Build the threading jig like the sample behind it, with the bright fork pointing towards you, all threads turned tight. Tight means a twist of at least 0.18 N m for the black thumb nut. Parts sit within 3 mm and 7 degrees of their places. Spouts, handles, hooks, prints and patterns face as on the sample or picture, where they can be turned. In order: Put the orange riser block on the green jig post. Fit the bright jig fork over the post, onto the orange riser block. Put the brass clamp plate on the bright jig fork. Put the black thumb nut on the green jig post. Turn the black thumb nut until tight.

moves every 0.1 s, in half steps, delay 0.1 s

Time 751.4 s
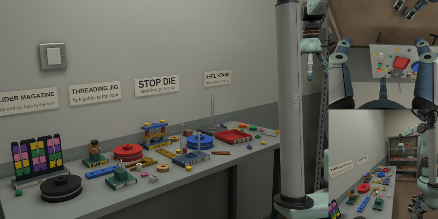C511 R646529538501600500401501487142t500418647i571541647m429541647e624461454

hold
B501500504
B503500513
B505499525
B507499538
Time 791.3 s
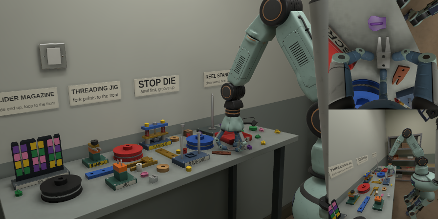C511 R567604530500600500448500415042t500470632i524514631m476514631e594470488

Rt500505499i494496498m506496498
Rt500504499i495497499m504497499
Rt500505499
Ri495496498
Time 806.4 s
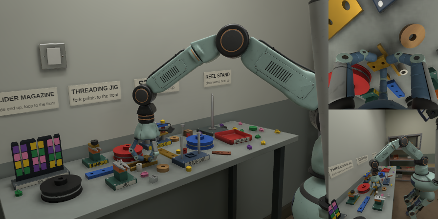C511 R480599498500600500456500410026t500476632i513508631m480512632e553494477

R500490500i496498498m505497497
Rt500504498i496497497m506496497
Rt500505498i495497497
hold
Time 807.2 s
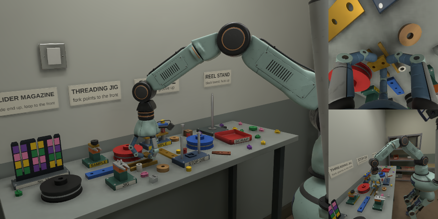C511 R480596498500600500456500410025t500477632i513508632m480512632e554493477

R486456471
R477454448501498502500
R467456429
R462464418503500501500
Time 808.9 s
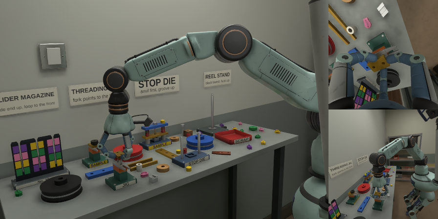C511 R461581459497600504458502409025t500477632i513508632m480512631e547496457

R500508500
R500508500
R500508500499500498500
R500508500
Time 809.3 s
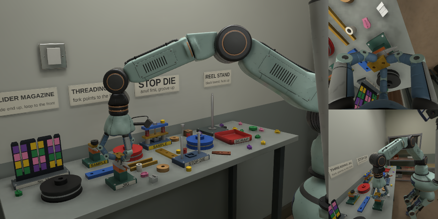C511 R461582459498600504458502409025t500477632i513508632m480512631e547497457

R500508500
R500508500
R500510500
R500512500
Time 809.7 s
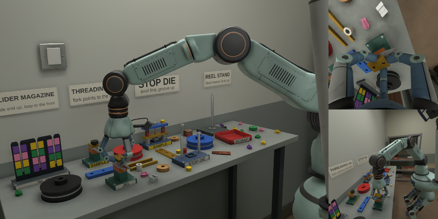C511 R461584459498600503458502409025t500477632i513508632m480512631e546498458

R500512500
R500510500
R500506500
R500504500
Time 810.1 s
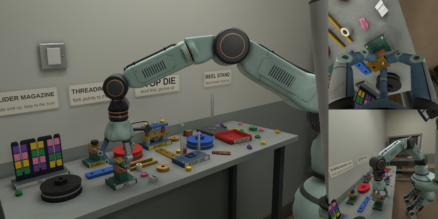C511 R461587459498600503458502409025t500477632i513508632m480512631e546499458

hold
hold
Rt500503499i498499500m503497499
Rt500501500i499500500m501500500
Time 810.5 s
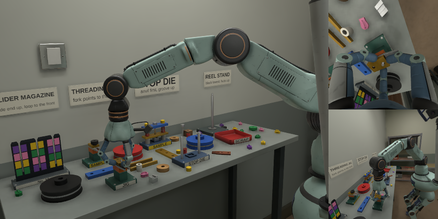C511 R461587459498600503458502409025t500477632i513508631m480512631e546499458

Rt500498500i502501500m498501500
Rt500496500i504502500m497502500
R500504500
Rm498501500
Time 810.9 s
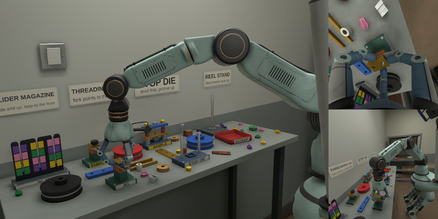C511 R461587459498600503458502409030t500474632i515509631m478514632e546499458

Rm501499500
Ri503502502
hold
Rt500501500
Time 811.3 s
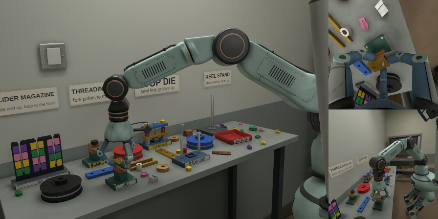C511 R461587459498600503458502409032t500473632i516509630m478513632e546499458

Ri504502503
hold
hold
R500496500
R500486500
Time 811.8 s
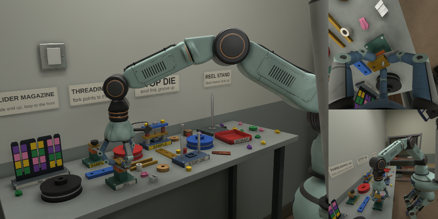C511 R461587459498600503458502409032t500473632i517510631m478513632e546499458

R500470500i503502502
R500456500i504502500
R500450500m499500500
R500452500
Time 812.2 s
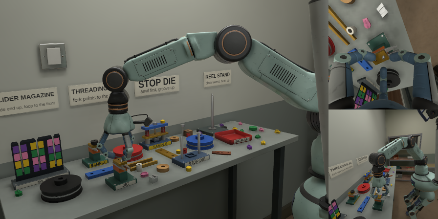C511 R461579459498600503458502409035t500473632i521512633m478513632e547497458

R500464500m499500501
R500476500t500500501
Rm499500501
hold
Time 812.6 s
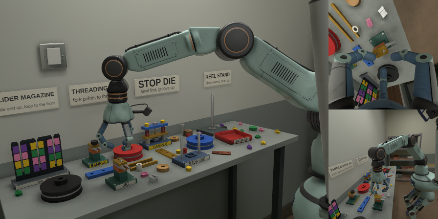C511 R461573459498600503458502409037t500473632i523513633m477513632e548495457

hold
R500500500t500498502i502501502m498501502
Rt500487510i512507510m488507510
Rt500470514i530517515m471517515
Rt500459511i539523511m461523511
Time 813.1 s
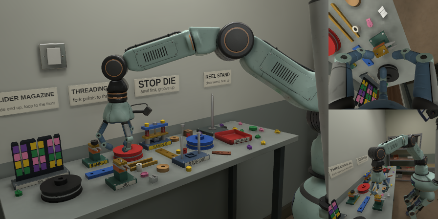C511 R461572459498600503458502409054t500465640i530517640m470517640e548495457

Rt500463504i534520503m466520503
Rt500475499i521512498m479512498
Rt500487498
hold
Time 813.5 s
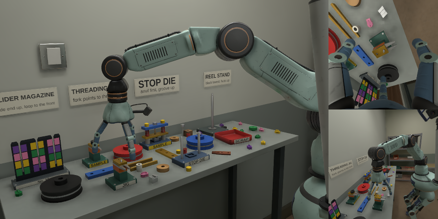C511 R461572459498600503458502409142t500421647i569540647m431540647e548495457

Rt500497499
Rt500499500
hold
R502498503t500501500
